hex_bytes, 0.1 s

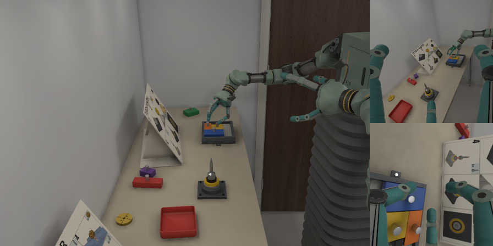R 103 674 1566, -53 67 -52, -85 -40 35, 56, tips 0 -37 146, 31 18 146, -31 18 146. L 319 341 964, -53 10 84, 80 -27 54, 142, tips 0 82 147, 71 -41 147, -71 -41 147. Base. Camera 799, -2 40 91, 100 5 0

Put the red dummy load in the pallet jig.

87C8497D67F27F880798B800800800800800800800800800800800800800800800000800800800800800800800800800800800800
